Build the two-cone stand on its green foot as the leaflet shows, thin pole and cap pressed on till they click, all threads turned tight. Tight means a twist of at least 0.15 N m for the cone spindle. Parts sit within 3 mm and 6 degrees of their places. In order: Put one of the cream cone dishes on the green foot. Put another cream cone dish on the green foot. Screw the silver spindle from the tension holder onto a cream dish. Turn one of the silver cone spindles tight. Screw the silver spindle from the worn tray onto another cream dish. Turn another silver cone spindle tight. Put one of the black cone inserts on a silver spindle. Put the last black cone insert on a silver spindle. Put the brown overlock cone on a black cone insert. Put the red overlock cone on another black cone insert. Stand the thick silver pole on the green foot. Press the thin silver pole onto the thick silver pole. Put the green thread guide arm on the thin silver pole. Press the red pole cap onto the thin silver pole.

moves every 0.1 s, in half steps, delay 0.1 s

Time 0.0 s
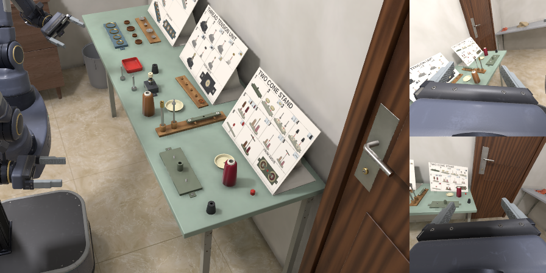C542 R406748480598511514516476404110e355667494 L377745662583507445446535423110e314670664

hold
R500494500e500494500 L500494500
R500480500e500480500 L500480500e500480500
R498464500e500464502 L498462500e500464498
R498452500e500456506 L498452500e499456496
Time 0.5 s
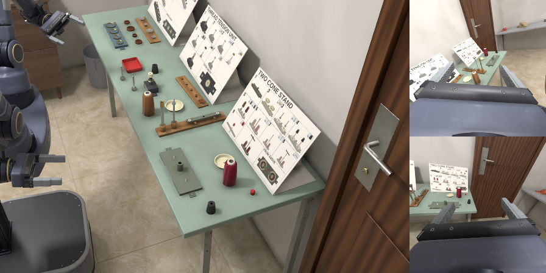C542 R406745480598511514516476404110e355665494 L377742662583507445446535423110e314669664

R500450500e500454506 L500452500e499454496
R500458500e500458498 L500460500e500458502
R498474500e499470487 L500472500e502468509
hold
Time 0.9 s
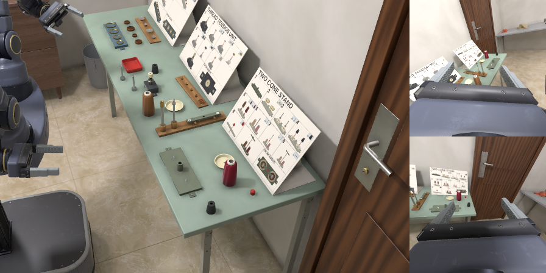C542 R406736480598511514516476404110e355656495 L377733662583507445446535423110e314659663

hold
hold
L498498500
hold
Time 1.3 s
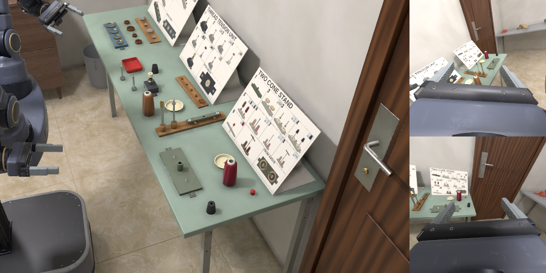C542 R406735480598511514516476404110e354654494 L377732662583507445446535423110e314658664

R500498498 L504502499500500500492
L517508498501500504500
L538520495502498509500
L562534493504498516500
L581544491506498518500
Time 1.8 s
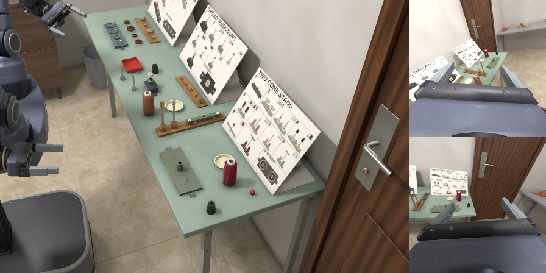C542 R406735480598511514516476404110e354654494 L381734662583510445446534423105e315658665

L593550490507496522500
L597554491507494522500
L597554491509496523500
L597554491508496525500
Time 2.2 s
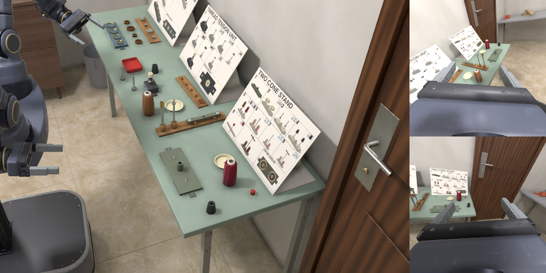C542 R406735480598511514516476404110e354654494 L400745660582525448442529424102e321661671

L597554491508494525500
L595552491507494522500
L597552491507496522500
L597552491509496523500
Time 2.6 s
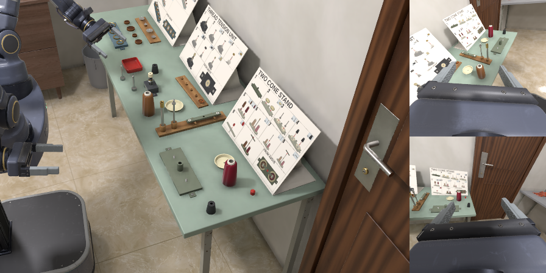C542 R406735480598511514516476404110e354654494 L421757657577541451440523424102e333667677

L595552491509496523500
L595552491507496522500
L593552492507494522500
L593552492509494523500
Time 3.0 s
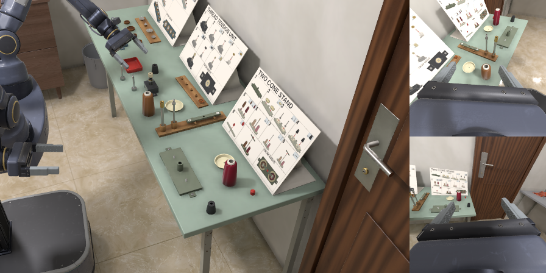C542 R406735480598511514516476404110e354654494 L442768655570556455438516423102e351675678

L593554492509496523500
L588558493509496523500
L582566494508496525500
L572576493508496525500
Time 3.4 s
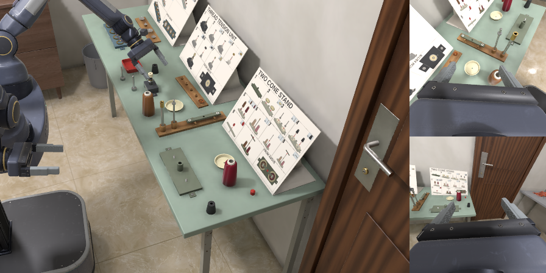C542 R406735480598511514516476404110e354654494 L462780653560569461438510422102e373683667

L559586496508494525500
L544596499508494525500
L527596501509496523500
L514584501506498516500
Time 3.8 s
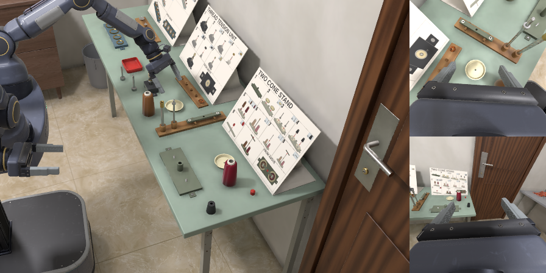C542 R406735480598511514516476404110e354654494 L475799651547582466439503421102e392699653

L504560501504498509500
L500538502
hold
L498502501500500500500
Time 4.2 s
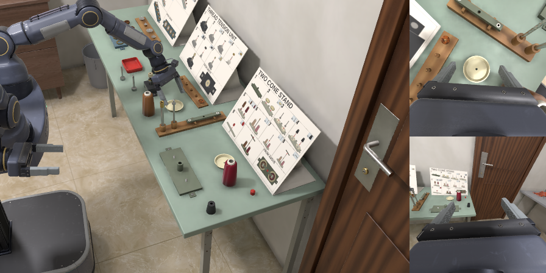C542 R406735480598511514516476404110e354654494 L478813651540586470440500420102e397712649

hold
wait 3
L498496500
L496496499
hold
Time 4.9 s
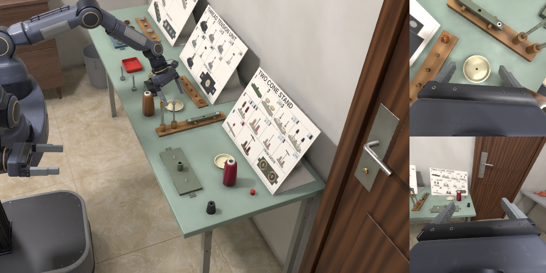C542 R406735480598511514516476404110e354654494 L478813651540586470440500420102e397712649

L498498501
hold
hold
L498504500
L498510500
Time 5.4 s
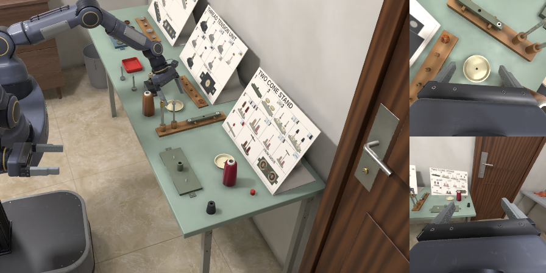C542 R406735480598511514516476404110e354654494 L477813651540586470440500420102e397712649

L500520502
L499530504
L500536502
L498534501502500500493
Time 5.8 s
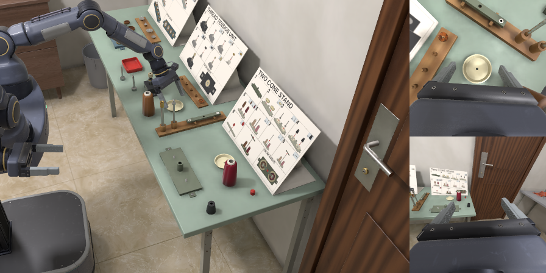C542 R406735480598511514516476404110e354654494 L478817652540586470440500420102e398715649

L498524501
L498512501
L500504500
hold
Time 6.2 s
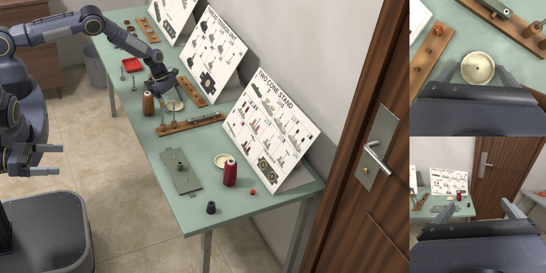C542 R406735480598511514516476404110e354654494 L478823652540587470440500420095e399720650

hold
L498498501500500500477
hold
hold
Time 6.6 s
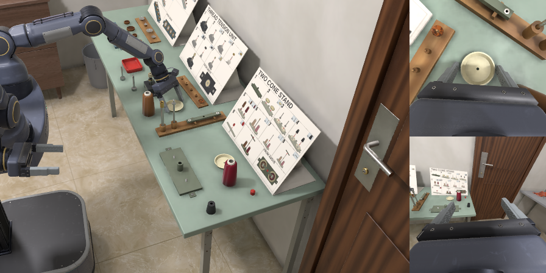C542 R406735480598511514516476404110e354654494 L478823652540587470440500420081e399720650

hold
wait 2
L498486500
L498470500498498500500
L498444500
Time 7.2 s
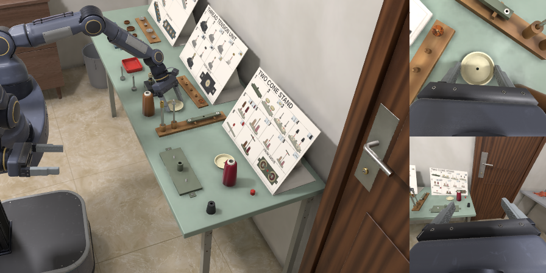C542 R406735480598511514516476404110e354654494 L478823652540587470440500420078e399720649

L498422501500498500500
L496406501500496500500
L495396497500494500500
L486398488500494500500
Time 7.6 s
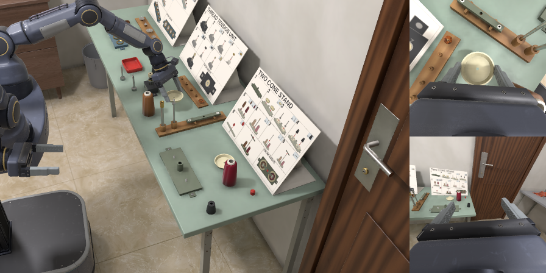C542 R406735480598511514516476404110e354654494 L477808652541587471442500419078e396707648

L476408480500496500500
L461428466500494500500
L446448451500494502500
L435476438500494502500
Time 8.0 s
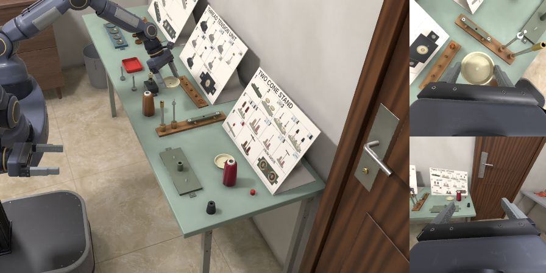C542 R406735480598511514516476404110e354654494 L473788647542586473446501416078e389689643

L428496432500494500500
L427512430500496500500
L425520430498496500500
L425524430498496500500
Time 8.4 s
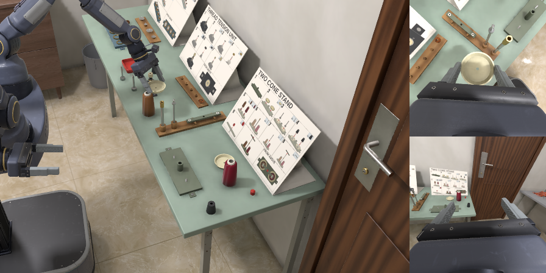C542 R406735480598511514516476404110e354654494 L458786634543587475449501414078e381677640

L427524430500496502500
L425524428500496502500
L427526430500496500500
L429526437500494500500
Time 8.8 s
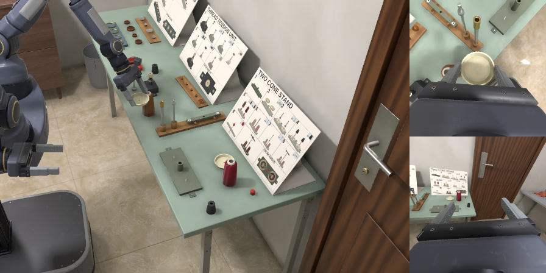C542 R406735480598511514516476404110e354654494 L442792618544587476452500412078e377674643

L436520443
L452512455498498500500
L469508469
L485504486
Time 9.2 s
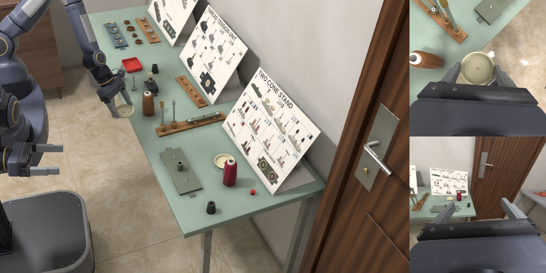C542 R406735480598511514517476404110e354654494 L429796606545587477455500411078e378680655

hold
hold
hold
B503495501
B508486503
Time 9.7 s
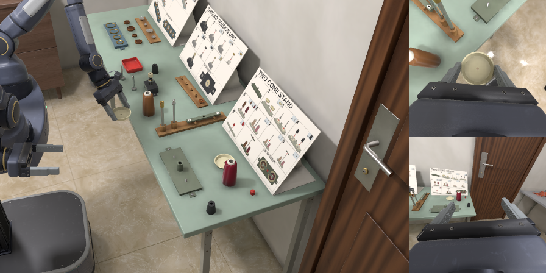C542 R406735480598511514516476404110e354654494 L427797604545586477455500411078e379681656

B514477506
L501500496 B519468508
B524460510
B528454511
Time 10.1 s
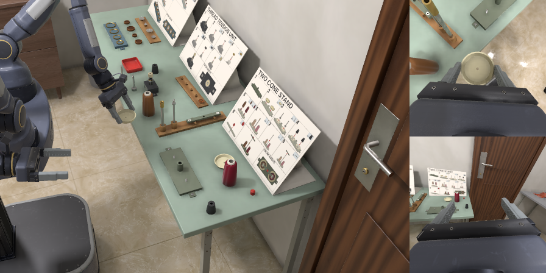C542 R415735474598511516518476405110e364654487 L434797599545586477456500410078e385681649

L500500500500498500500 B531448513
L500500500 B533445514
B535443514
B535442514
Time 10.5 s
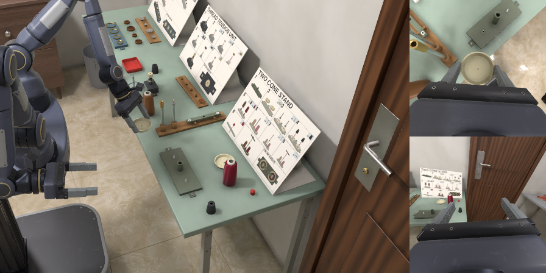C542 R437735461597511519521476405110e385654472 L452797586546586480460500408078e401681635

B533445514
B532447513
B528454511
B524459510
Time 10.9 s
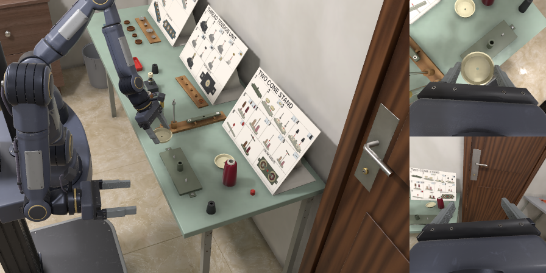C542 R463736446597511523525476406110e410654456 L472797572547586482464500407078e419681619

B519467508
B514475506
B509486504
hold
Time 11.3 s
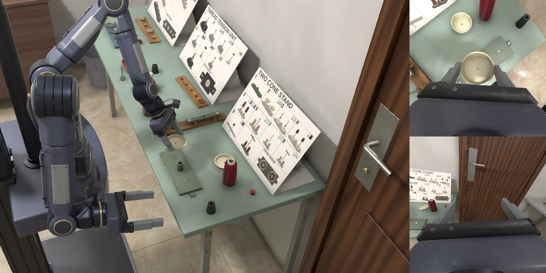C542 R478736438596511526528476407110e425654447 L484797565547586483466500406078e430681610

hold
hold
hold
hold
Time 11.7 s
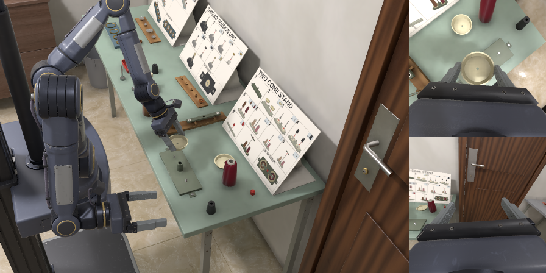C542 R479735438596511526528476407110e426654446 L485797565548586483467500406078e431681610

hold
hold
L492510506500502500500
L488526516
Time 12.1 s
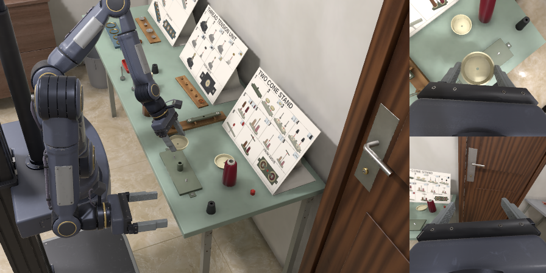C542 R480735438596511526528476407110e426654446 L485797564547586483467500406078e431681610

L482546522500504500500
L479556526500506500500
L483550520500506498500
L489534512
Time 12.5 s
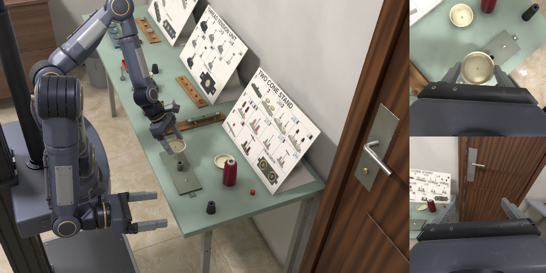C542 R480735438596511526528476407110e426654446 L482806569546587482464500407078e432691618

L495516503
hold
hold
hold
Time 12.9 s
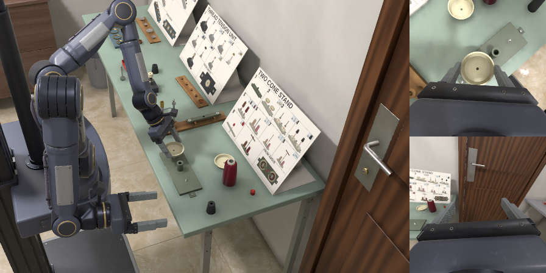C542 R480735438596511526528476407110e426654446 L481811570547586481462500407078e433697622

L498504501
L500512500500500502500
L500518500501500502500
L498520500
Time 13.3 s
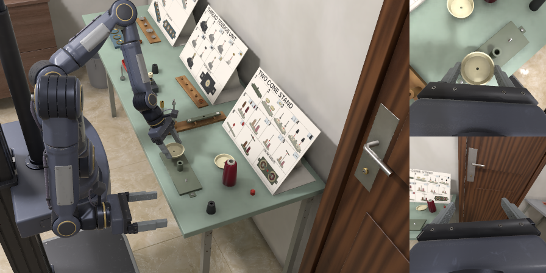C542 R480735438596511526528476407110e426654446 L482813570546587481462500407078e433698622

L498520500
L498516501
L498514501
L498514500
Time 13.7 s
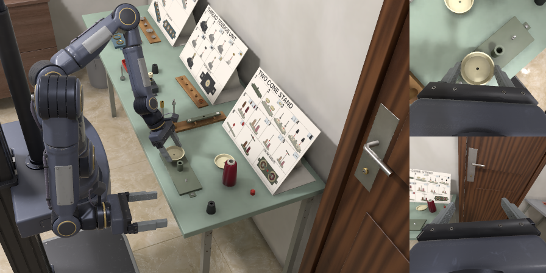C542 R480735438596511526528476407110e426654446 L481817570546587482462500407078e435702623

L498514500
L498512500
L498508501
L498506501
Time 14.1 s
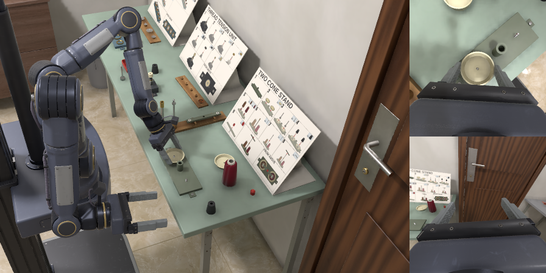C542 R480735438596511526528476407110e426654446 L481820570546587482462500407078e436706624

hold
L498500500
hold
hold
L498500500500500500512
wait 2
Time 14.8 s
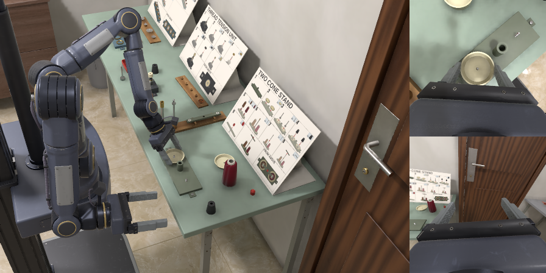C542 R480735438596511526528476407110e426654446 L481820570546587482462500407078e436707624

hold
hold
hold
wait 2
L502486500
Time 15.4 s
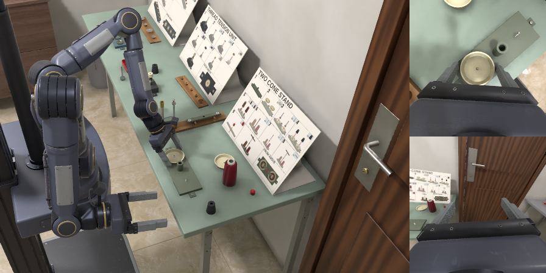C542 R480735438596511526528476407110e426654446 L481821570546587482462500407090e436707624

L506470500500500500512
L523454500
L542444498
L569448497499500498500
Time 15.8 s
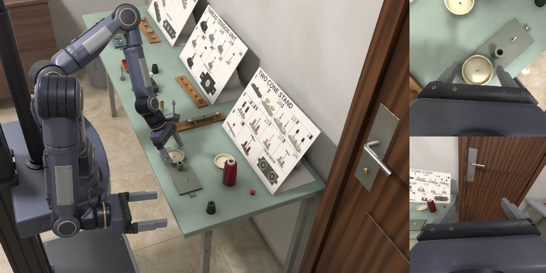C542 R480735438596511526528476407110e426654446 L484815570546587482462500407090e436700621

L592460496
L604476495499500498500
L607482494
L604492495500500498500
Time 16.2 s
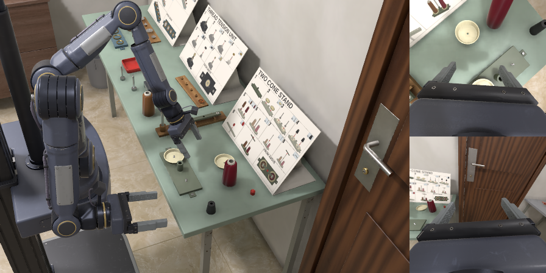C542 R480735438596511526528476407110e426654446 L503807569547586481462500407102e441689603

L607498494499500496500e545526386
L592518494e541550426
L570534499
L543538501500500498500
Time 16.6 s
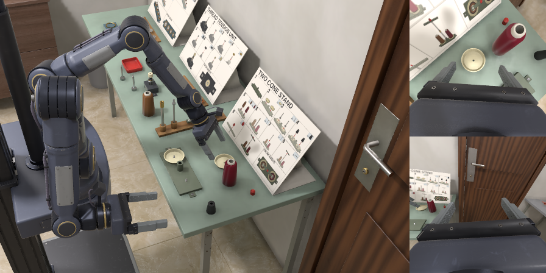C542 R480735438596511526528476407110e426654446 L525807567548585480462499407102e450694578

L518532502
L503518505500498498500
hold
hold
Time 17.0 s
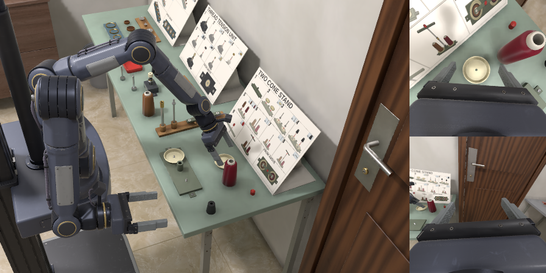C542 R480735438596511526528476407110e426654446 L531814567549585480462500407102e454702576

hold
hold
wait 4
L495504503
L495512503
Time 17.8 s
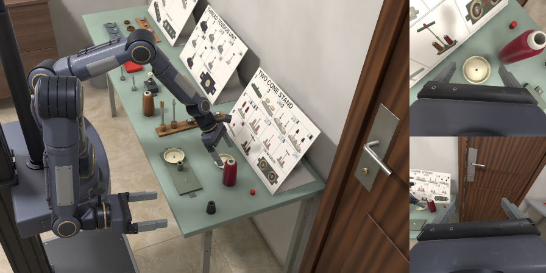C542 R480735438596511526528476407110e426654446 L531814567549585480463500407102e454702576

L495522503
L497530503
L497532503
L498530501500500498493
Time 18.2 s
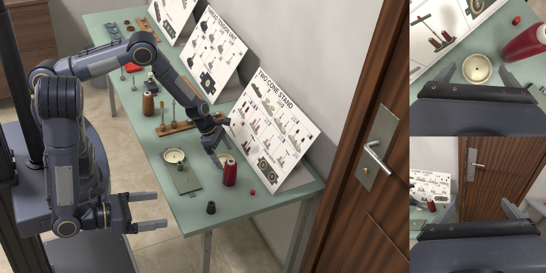C542 R480735438596511526528476407110e426654446 L531818567549585480463500407102e455705579

L498518500
L498510501
hold
hold
